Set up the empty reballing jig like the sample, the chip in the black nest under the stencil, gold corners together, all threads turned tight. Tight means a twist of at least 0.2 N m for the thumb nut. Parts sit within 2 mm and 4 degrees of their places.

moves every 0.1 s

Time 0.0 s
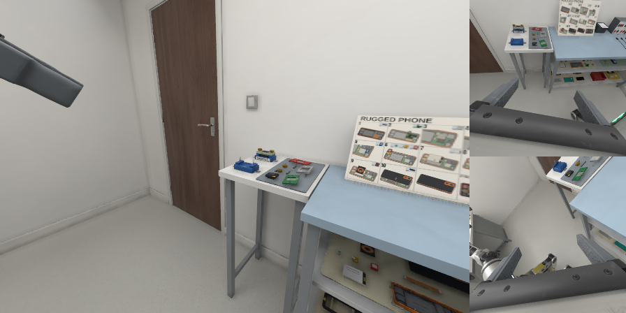C517 R573502282447564555584535541110e627525217 L457494300560558556562510422110e378515254 E518516

hold
R500499500 L500499500
R500495500e500495500 L500495500e500495500
R500489500e500489500 L500490500e500490500
R500485500e500484499 L500485500e500485501
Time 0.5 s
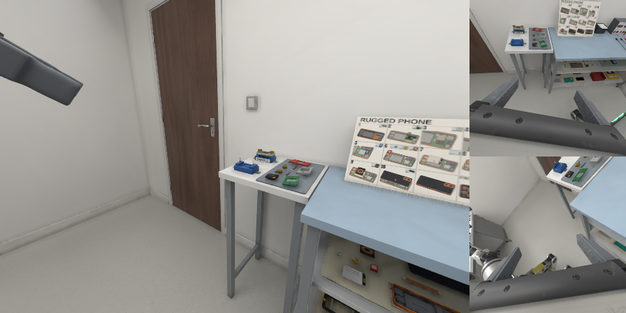C517 R573501282447564555584535541110e626524217 L457494300560558556562510422110e378515253 E518516

R500481500e500481500 L500481500e500481500
R500476500e500478502 L500477500e501477498
R500476500e499478503 L500476500e501476497
R500479500e500480502 L500478500e501478499
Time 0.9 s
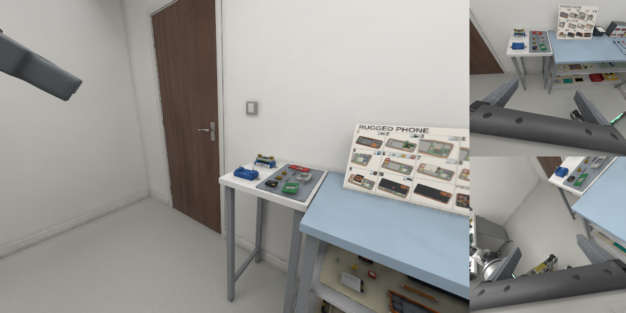C517 R573500282447564555584535541110e626524218 L457492300560558555562510422110e378514253 E518516

R500481500e500481500 L500480500e500480500
R500480500e500480500 L500480500e500480500
R500479500e500479500 L500480500e500480500
R500479500e500479500 L500479500e500479500
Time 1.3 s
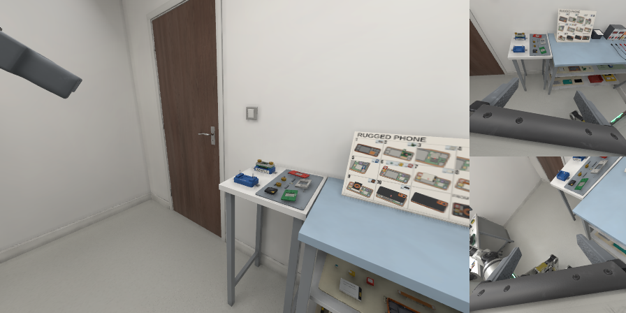C517 R573500282447564555584535541110e626524218 L457492300560558555562510422110e378513253 E518516

R500481500e500480499 L500480500e500480501
R500480500e500480500 L500479500e500480500
R500480500e500480500 L500480500e500480500
R500479500e500480500 L500480500e500480500
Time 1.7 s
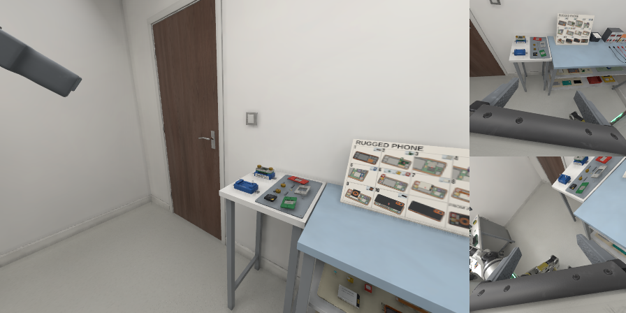C517 R573500282447564555584535541110e626524218 L457492300560558556562510422110e378513253 E518516

R500481500e500481500 L500481500e500481500
R500482500e500482500 L500481500e500481500
R500483500e500482499 L500482500e499482501
R500480500e500480500 L500480500e500480500
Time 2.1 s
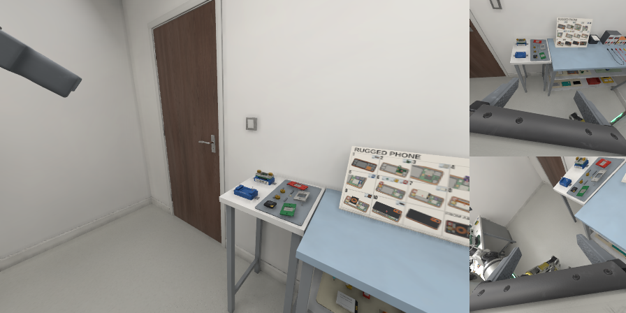C517 R573500282447564555584535541110e626524218 L457492300560558556562510422110e378513253 E518516

R500480500e500480499 L500481500e500481500
R500481500e500481499 L500482500e500482501
R500481500e500481500 L500481500e500481500
R500481500e500481500 L500481500e500481500
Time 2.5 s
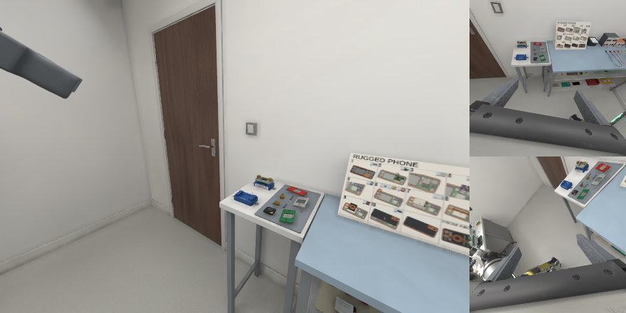C517 R573500282447564555584535541110e626524218 L457492300560558555562510422110e378513253 E518516

R500482500e500481500 L500481500e500481500
R500481500e500481500 L500481500e500481500
R500482500e500482499 L500483500e499482501
R500487500e501484496 L500487500e498486504
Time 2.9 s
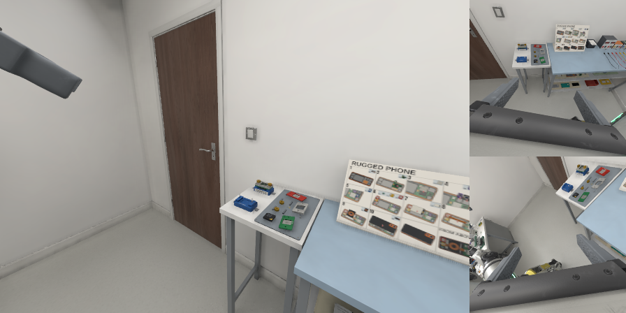C517 R573500282447564555584535541110e626524218 L457493300560558556562510422110e378514253 E518516

R500493500e501490496 L500492500e498492503
R500497500
hold
hold
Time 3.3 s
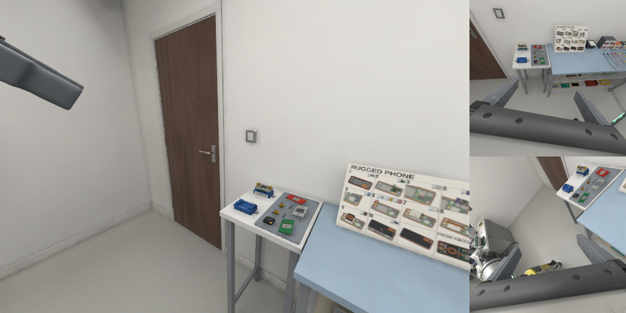C517 R573502282447564555584535541110e627525217 L457494300560558556562510422110e378515254 E518516

hold
hold
B501500502
B504500509
B509500518
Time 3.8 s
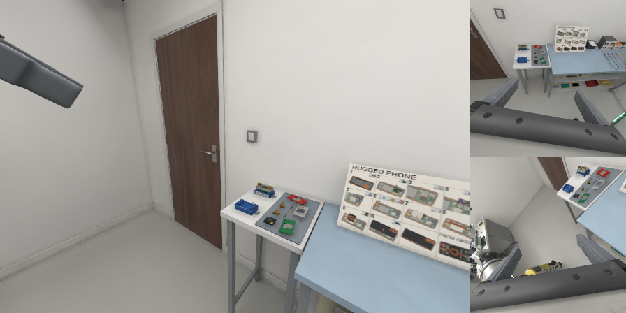C517 R573502282447564555584535541110e627525217 L457494300560558556562510422110e378515254 E518516

B514500527
R500500502 B518501536
B521501544
R499500501 L499500500 B525501551
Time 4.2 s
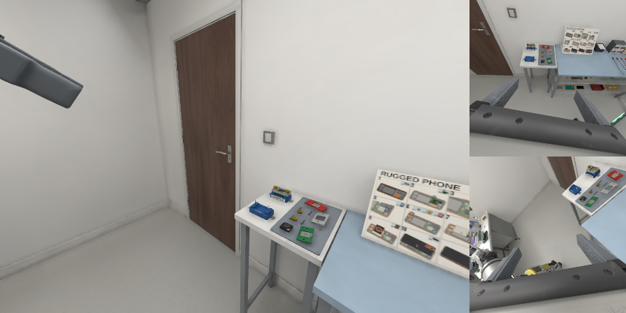C517 R573502282447564555584535541110e627525217 L457494300560558556562510422110e378515254 E518516

L499500500 B528501558
B531502564
B534502569
B536503574
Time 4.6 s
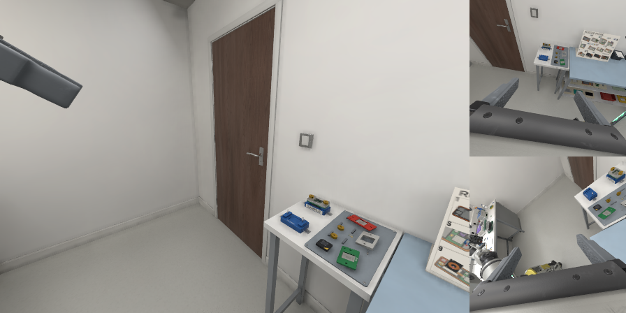C517 R573502282447564555584535541110e627525217 L457494300560558556562510422110e377515254 E518516

R499500501 B538503577
B539503580
L499500500 B539503581
B539503582
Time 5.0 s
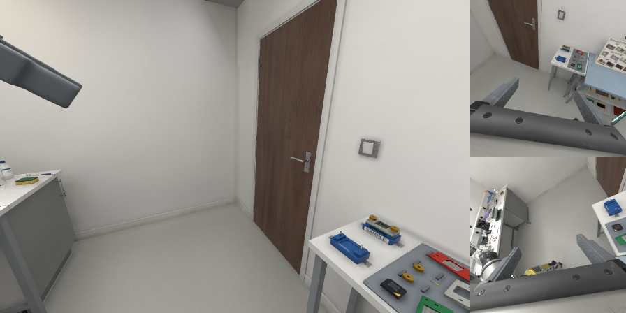C517 R572502282447564555584535541110e626525217 L457494300560558556562510422110e377515254 E518516

B539503581
B539503579
B538503577
B536502573
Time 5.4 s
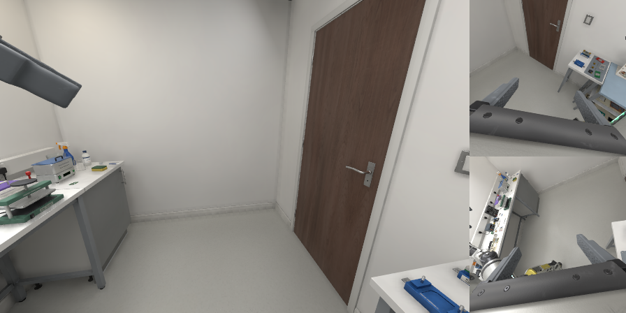C517 R572502282447564555584535541110e626525217 L457494300560558556562510422110e377516254 E518516

B533502569
B530502563
B528502557
L500500500 B525501550
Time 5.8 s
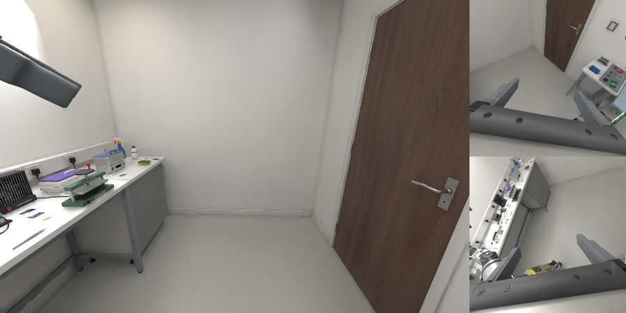C517 R572502282447564555584535541110e627525217 L457494300560558556562510422110e378515254 E518516

B521500543
R501499499 B516500535
R501499498 B512500526
B508500517
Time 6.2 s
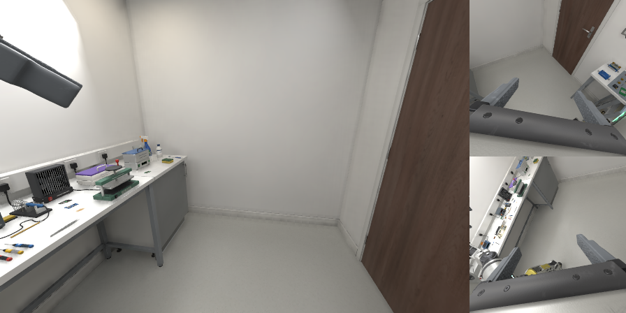C517 R573502282447564555584535541110e626525217 L457494300560558556562510422110e378515254 E518516

L501500500 B504500508
R501500499 B502500499
B504500491
B508500483
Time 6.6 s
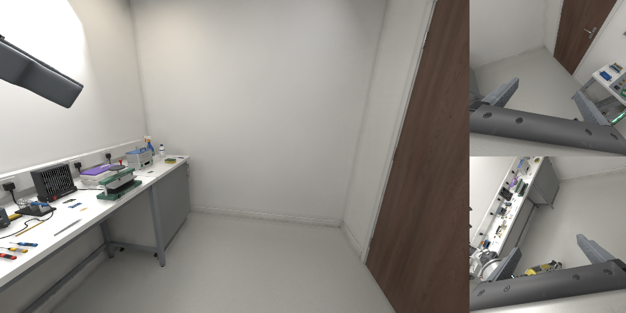C517 R573502282447564555584535541110e627525218 L457494300560558556562510422110e378515254 E518516

L500500502 B512500474
L501500502 B515500466
B518499459
B521499452
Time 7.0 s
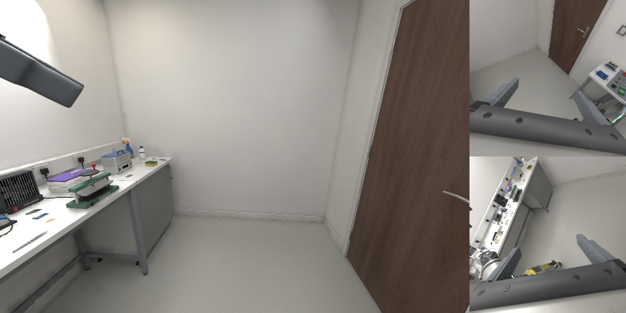C517 R573502282447564555584535541110e627525217 L457494300560558556562510422110e378515254 E518516

R501500500 B524499445
B527499439
B529498434
B531498430
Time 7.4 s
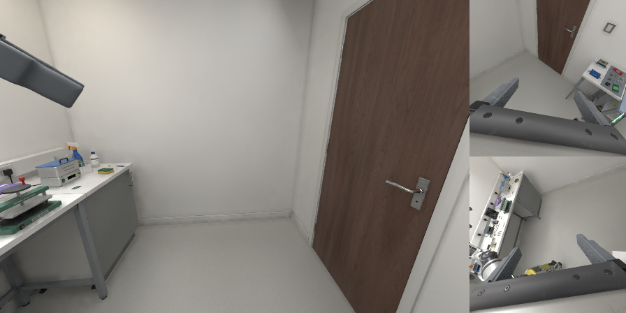C517 R573502282447564555584535541110e627525217 L457494300560558556562510422110e378515253 E518516

B533498426
B534498422
B535497420
R501501499 L501500500 B536497418
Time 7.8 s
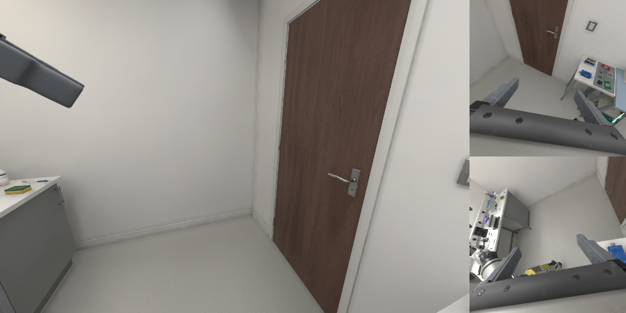C517 R573501282447564555584535541110e627525217 L457494300560558555562510422110e378515253 E518516

B537497417
B536497418
B536497419
B535498420
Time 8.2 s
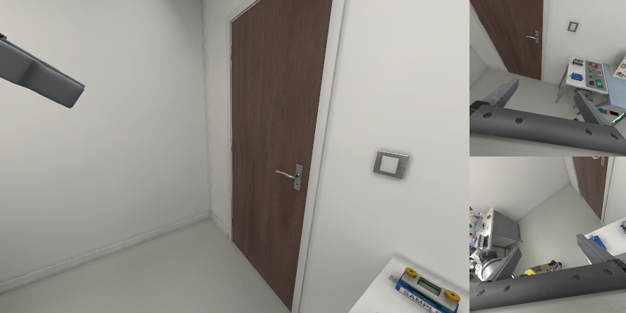C517 R573502282447564555584535541110e627525217 L457494300560558555562510422110e378515253 E518516

B534498423
B532498427
B530498431
B528498435
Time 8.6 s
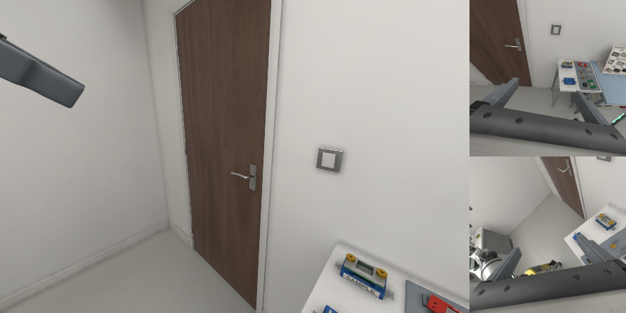C517 R573502282447564555584535541110e627525217 L457494300560558555562510422110e378515253 E518516

B526498441
B523499448
B520499455
R499499500 B517499461
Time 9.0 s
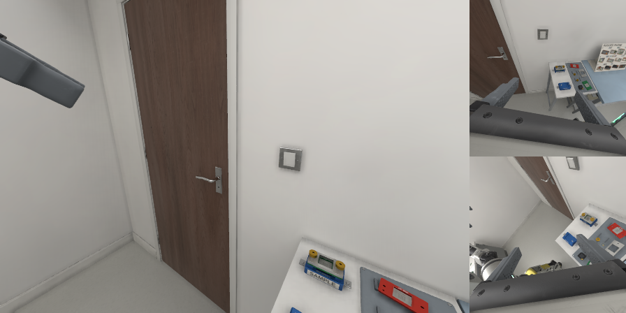C517 R573502282447564555584535541110e627525217 L457494300560558555562510422110e378515253 E518516

B514500469
B510500477
L498500499 B506500485
R499500500 B503500493
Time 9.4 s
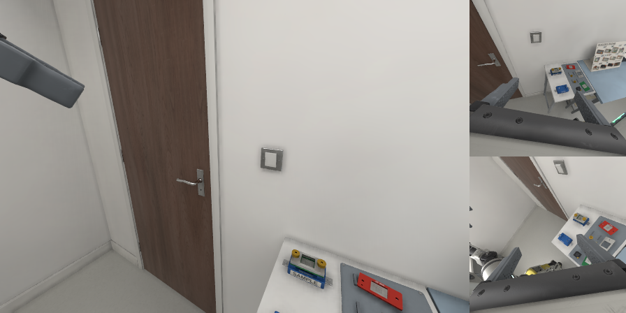C517 R573502282447564555584535541110e627525217 L457494300560558555562510422110e378515253 E518516

hold
R499500500
hold
hold
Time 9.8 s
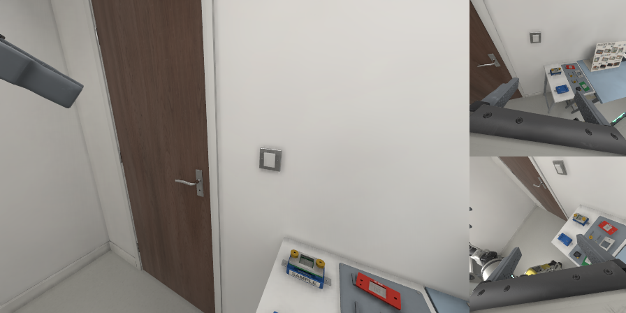C517 R573502282447564555584535541110e627525217 L457494300560558556562510422110e378515254 E518516

hold
E499501
E488514
E464542
E434576
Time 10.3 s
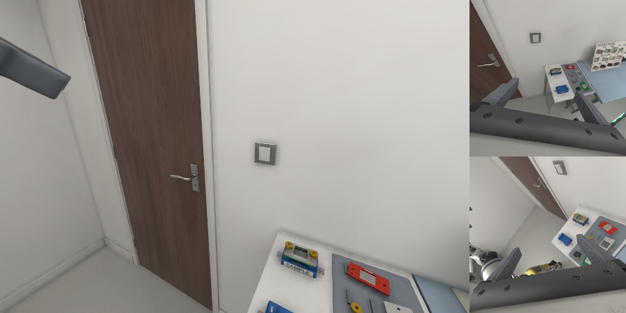C520 R570500286444564552582535545110e627524224 L453493298557558558566510425110e376514248 E515519

E409604
E397617
E403611
E424586
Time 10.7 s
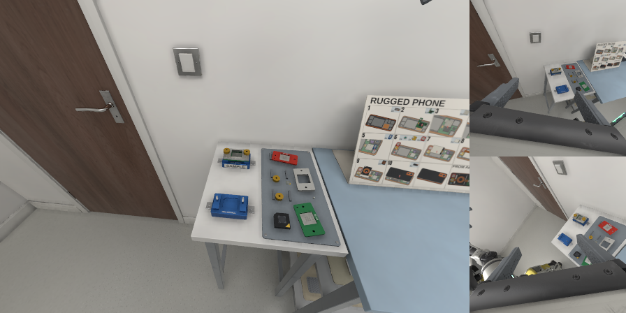C547 R542490312428564527559535573110e618514277 L429483279530558576590510457110e378504203 E492546

E455551
hold
hold
hold
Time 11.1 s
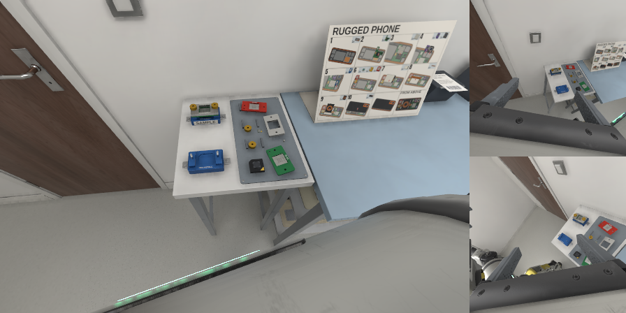C557 R529487321425564515547535581110e610510297 L423480270518558579595510471110e383501187 E483556

hold
hold
hold
R499508500500499499460
R498517500501497499460
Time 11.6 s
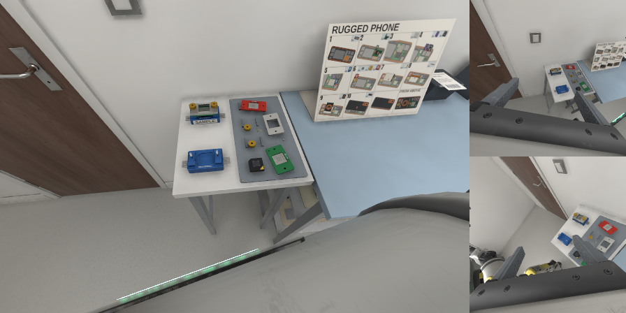C557 R528490321425565515546535582080e610511298 L423480270518558580595510471110e384501187 E483556

R496531500502495498462
R495542499503493497500
R494550499504492497500
R494552499504491497500
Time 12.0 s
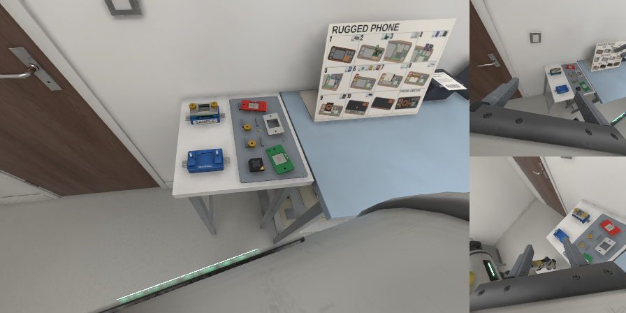C557 R526508321427567510538529588058e615518292 L423480270518558580595510471110e384501187 E483556

R494553499504491497500
R494553500505491497500
R494553500505491497500
R494552499504491497500
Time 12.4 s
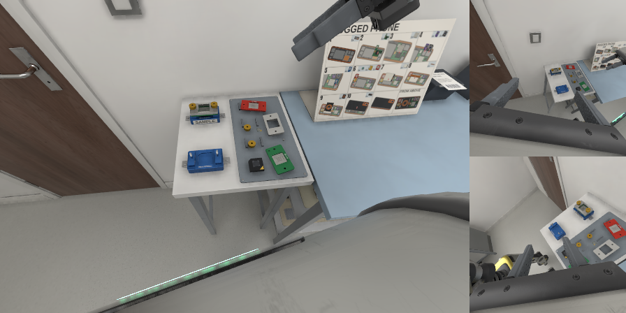C557 R523532320429570504527521594058e619523285 L423480270518558580595510471110e383501187 E483556

R494552499504491497500
R494553500505492498500
R494553500505492498500
R494552500505491498500
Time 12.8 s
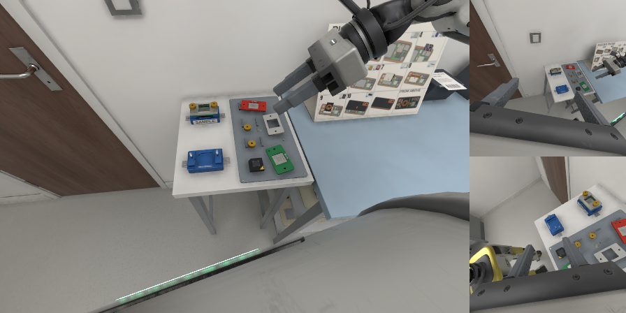C557 R520555320431572500515514598058e620525284 L423480270518558580595510471110e383501187 E483556

R494552500505491498500
R494553500505491498500
R494553500505491498500e494508512
R494552500505492498500e493509512
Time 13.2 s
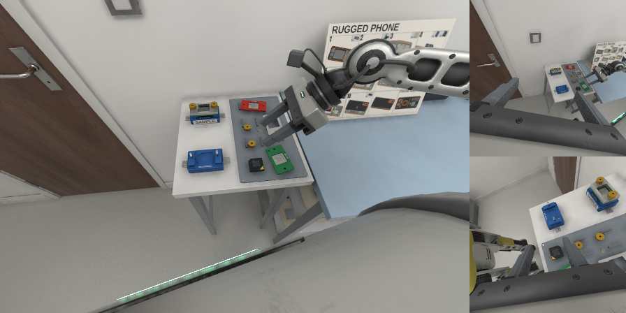C557 R517578320433574496501506600058e618529287 L423480270518558580595510471110e383501187 E483556

R495550500505493499500e492514511
R495549499504493499500
R496542500504494499500
R498534500
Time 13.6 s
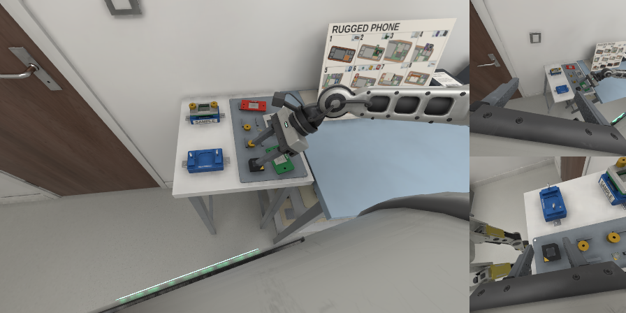C557 R515598320434575494491500600058e614536292 L423479270518558580595510471110e384501187 E483556

R500522500501499499500
R500512501
R500505500500500500500
hold
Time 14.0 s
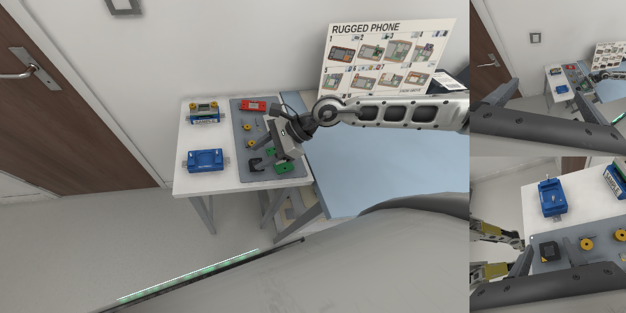C557 R515602320435575494491500600058e613538293 L423479270518558580595510471110e384501187 E483556

hold
R500500500
hold
R500503500
R500506500
R500512500
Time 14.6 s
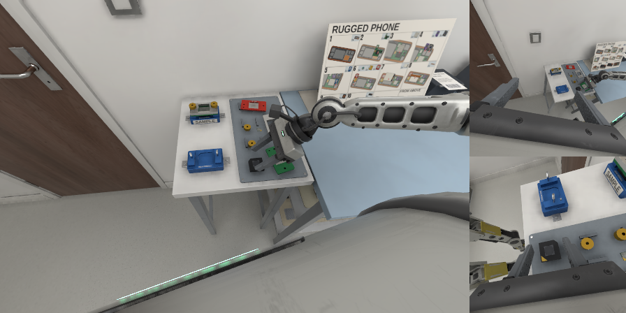C557 R515604320435576494491500600058e613539293 L423479270518558580595510471110e384501187 E483556

R500515499
R500513499
R500508500
R500504500
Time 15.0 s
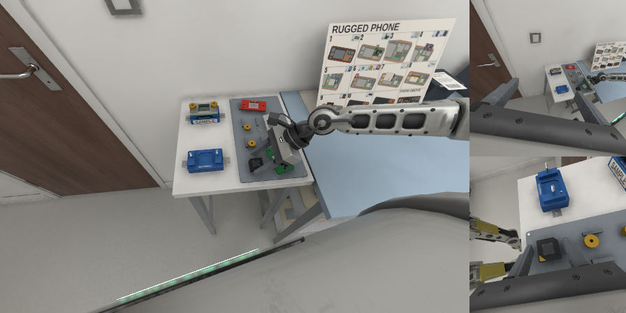C557 R515609320435575494491500600058e612541294 L423479270518558580595510471110e384501187 E483556

hold
hold
R500500500500500500460
R500500500500500500460
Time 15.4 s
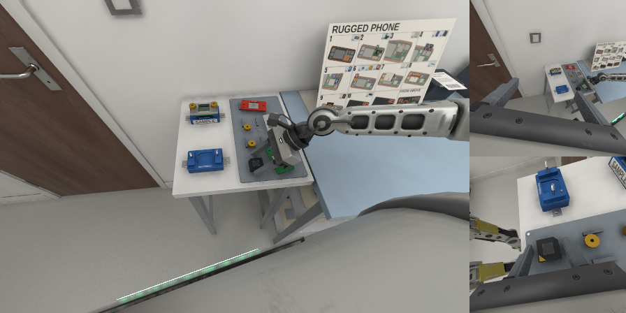C557 R515609320435575494491500600050e612541294 L423479270518558580595510471110e384501187 E483556

R500500500500500500460
R500500500500500500490
R500500500500500500490
R500500500500500500490
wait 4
R500494500
R499487500
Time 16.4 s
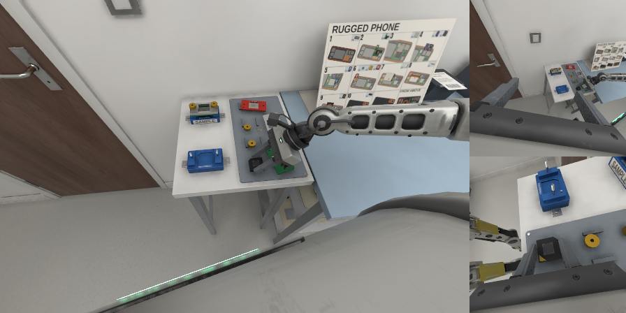C557 R515609320435575494491500600043e612541294 L423479270518558580595510471110e384501187 E483556

R496478500
R490474502
R477478503
R464485505
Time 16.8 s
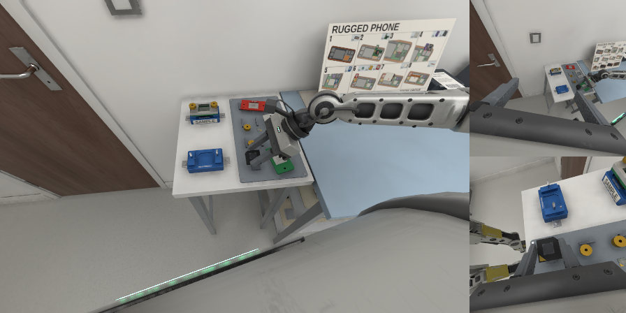C557 R510599321435576494491500600043e610539296 L423479270518558580595510471110e384501187 E483556

R455491506e469510531
R452495506
R450497506
R451498506
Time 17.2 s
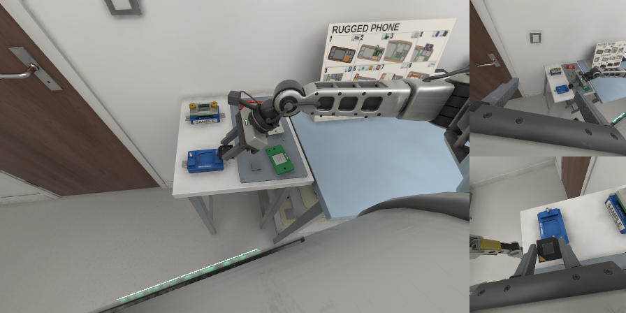C557 R490596323435576494491500600043e595545310 L423480270518558580595510471110e384501187 E483556

R459502505
R470509504
R484516502
R494519501
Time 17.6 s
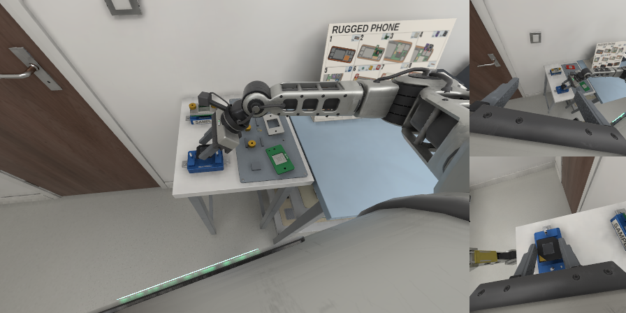C557 R476600325435576494491500600043e583549316 L423480270518558580595510471110e384501187 E483556

R499517500
R500511500
R501506500
hold
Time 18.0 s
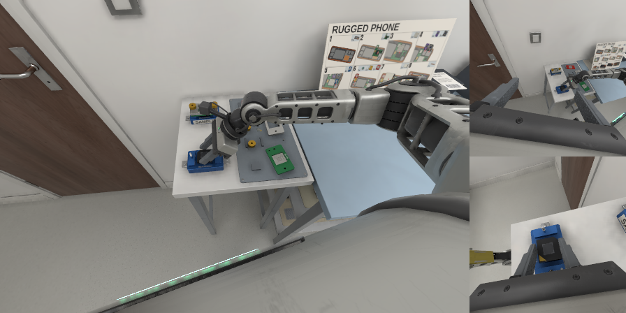C557 R476605325435575494491500600043e582552315 L423480270518558580595510471110e384501187 E483556

R500500500
hold
hold
R500500499500500499500
R501501499
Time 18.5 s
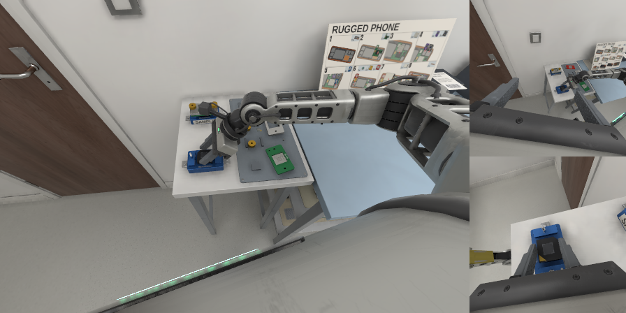C557 R476605325435576494491500600043e582552315 L423480270518558580595510471110e384501187 E483556

R500503499
R500504500
R500505500
R500505500
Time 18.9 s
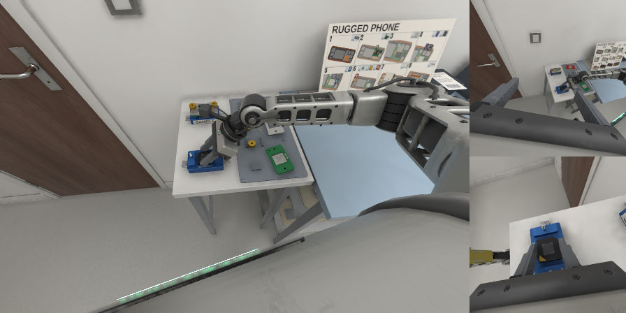C557 R476607325435576494491500600043e581553315 L423480270518558580595510471110e384501187 E483556

hold
R500501500
hold
hold
R500500500500500500511
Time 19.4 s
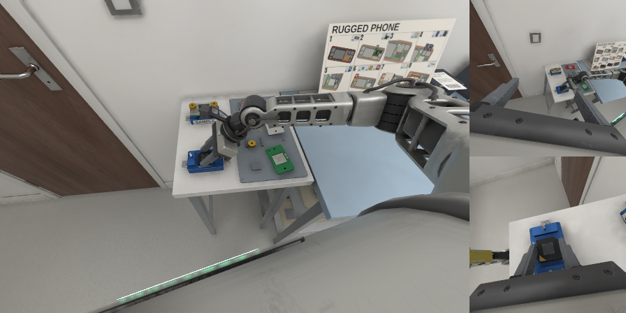C557 R476608325435576494491500600045e581553315 L423480270518558580595510471110e384501187 E483556

hold
hold
hold
R500496500
R500490500
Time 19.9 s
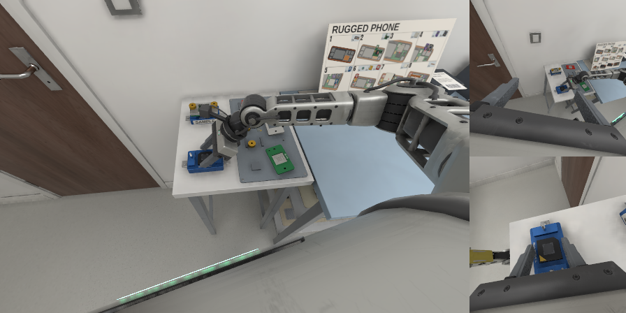C557 R476606325435576494491500600054e581553315 L423480270518558580595510471110e384501187 E483556

R502484502500503499500
R507479507500507499500
R515480515500515497500e513486499
R526489523499525495500e517487496
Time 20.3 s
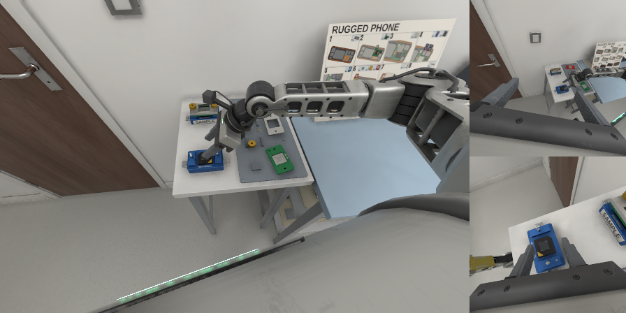C557 R481599329438578505508500600054e585548315 L423480270518558580595510471110e384501187 E483556

R533496529499532494486
R536500531498535493500
R538501532497537493500
R540503533496538493500
